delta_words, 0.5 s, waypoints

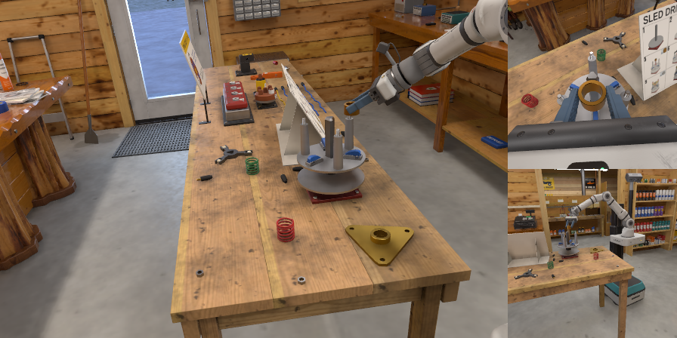R 238 366 1062, -75 57 33, 40 0 92, 41. Base. Camera 638, -4 45 89, 100 9 0

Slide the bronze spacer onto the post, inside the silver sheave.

R left 52 down 9 away 23 cw 1 close 10 B500500500
